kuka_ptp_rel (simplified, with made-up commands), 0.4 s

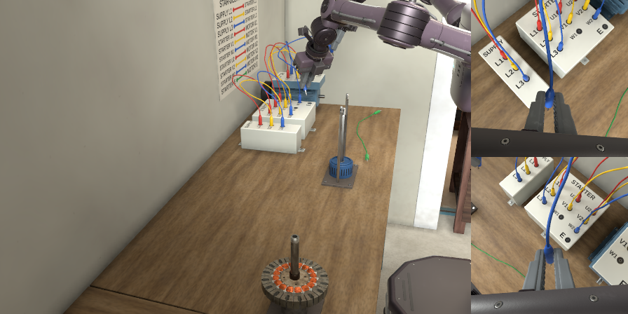R joints 136 66 -112 108 -72 23 -86, 521 -257 301, 37 34 -86, 69 -72 1, 11. L joints 114 29 -103 91 -59 14 -73, 584 8 237, 29 -39 -87, -80 -60 0, 11. Torso joints 692. Base. Camera 399 1450 667, 26 -87 -43, -96 -26 -5

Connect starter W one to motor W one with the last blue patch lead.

R: PTP_REL {A1 -0.12, A2 -0.37, A3 0.01, A4 -0.14, A5 0.12, A6 -0.03, A7 0.20}
R: GRIP(0.0)
L: PTP_REL {A1 -0.13, A2 0.15, A3 -0.07, A4 -0.03, A5 0.13, A6 0.02, A7 -0.15}
L: GRIP(0.0)
SET_base({forward -17.7, left -51.0, turn_left -5.21})
